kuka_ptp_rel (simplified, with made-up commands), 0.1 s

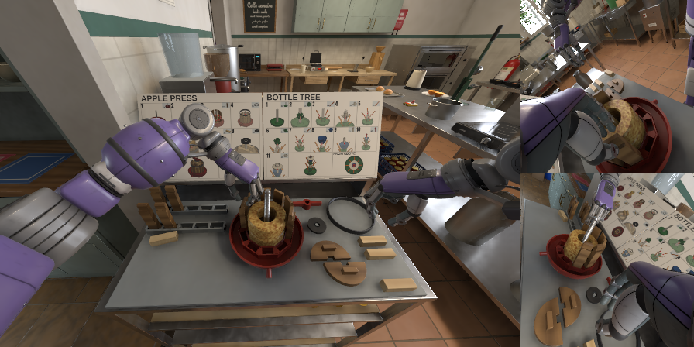R joints 92 109 -75 130 104 -50 -18, 325 -344 198, 0 0 -100, 82 58 0, 22, tips 15 28 124, 24 65 125, 6 65 125, -10 40 66. L joints 91 16 -65 76 101 -86 -59, 469 -43 175, 0 0 -100, 44 90 0, 18, tips 15 -30 124, 24 -63 125, 6 -63 125, -10 -42 58. Torso joints 491. Base. Head -12 38. Camera 137 -18 517, 77 -16 -61, -21 -98 0

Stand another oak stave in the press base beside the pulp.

R: GRIP(21.9)
L: PTP_REL {A1 0.32, A2 1.80, A3 0.65, A4 2.05, A5 -0.41, A6 0.84, A7 3.49}
L: GRIP(21.7)
